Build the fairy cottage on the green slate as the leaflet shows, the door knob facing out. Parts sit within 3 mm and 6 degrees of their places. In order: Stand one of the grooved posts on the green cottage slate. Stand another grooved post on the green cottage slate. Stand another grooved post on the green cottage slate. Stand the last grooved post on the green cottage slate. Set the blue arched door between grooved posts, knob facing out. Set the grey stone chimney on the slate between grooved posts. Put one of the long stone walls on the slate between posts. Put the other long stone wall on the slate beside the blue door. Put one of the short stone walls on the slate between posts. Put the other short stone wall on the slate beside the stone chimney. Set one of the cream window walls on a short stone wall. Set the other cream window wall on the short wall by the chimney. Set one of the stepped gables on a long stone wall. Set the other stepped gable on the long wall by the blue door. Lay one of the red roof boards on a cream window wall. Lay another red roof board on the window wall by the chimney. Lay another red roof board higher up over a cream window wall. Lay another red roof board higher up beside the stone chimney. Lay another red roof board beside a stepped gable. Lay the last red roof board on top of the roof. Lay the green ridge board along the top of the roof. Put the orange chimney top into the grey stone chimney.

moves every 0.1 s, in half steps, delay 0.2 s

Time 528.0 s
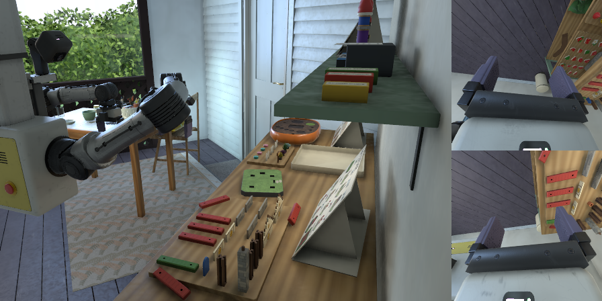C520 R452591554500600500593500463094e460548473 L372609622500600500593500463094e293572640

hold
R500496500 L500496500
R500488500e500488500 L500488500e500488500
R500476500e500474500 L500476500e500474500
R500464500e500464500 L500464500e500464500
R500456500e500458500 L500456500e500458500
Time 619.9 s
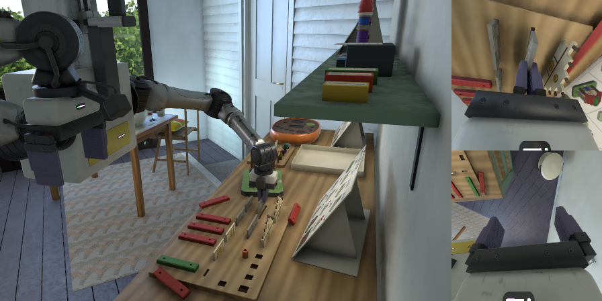C520 R442548372500600500473500404094e362505357 L531651547500600500593500464005e488572608

L494456584498490501500e450464555
L493456594498490501500
L493454597500490500500
L491456598500488500500
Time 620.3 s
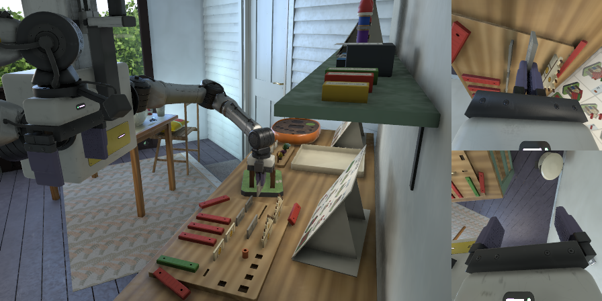C520 R442548372500600500473500404094e362506357 L530639567500600499596500472005e478565620

L492460599501488502500
L492468602501488502500
L493478604500488500500
L491484605500488500500
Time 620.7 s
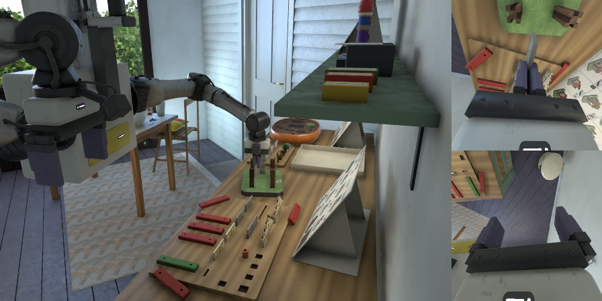C520 R442548372500600500473500404094e362505357 L528631589500600499598500480005e464559629

L492488602502490499500
L493498587502490499500
L496510565500492500500
L499520537
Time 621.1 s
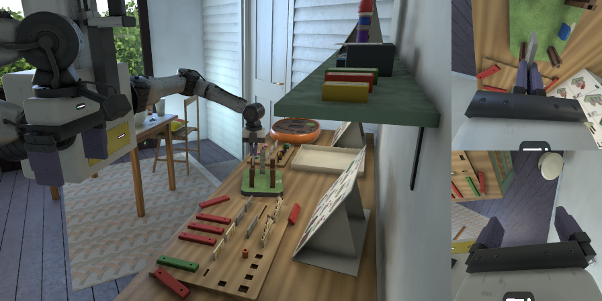C520 R442548372500600500473500404094e362505357 L527630608500600500599500487005e454555634

L498522516
L499516503
L500508500
L500504500
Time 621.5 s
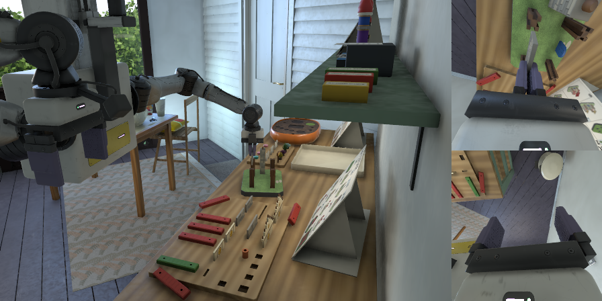C520 R442548372500600500473500404094e362505357 L526634613500600499599500489005e454556634

hold
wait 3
L501502502
L501504502
L499508503
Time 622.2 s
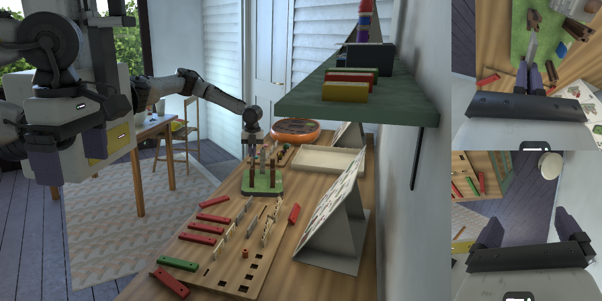C520 R442548372500600500473500404094e362505357 L526634613500600500599500489005e454556634

L500510500
L500510500
L500510500
L500510500
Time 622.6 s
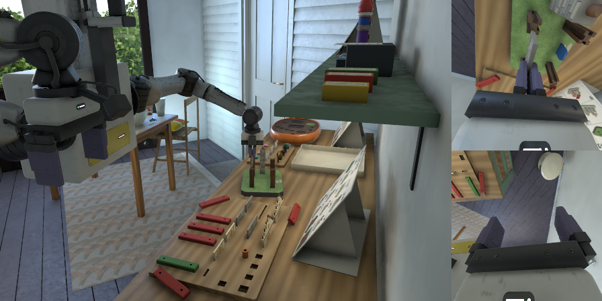C520 R442548372500600500473500404094e362505357 L526636613500600500599500489005e455556634

L500512500
L500512500
L500510500
L500510500
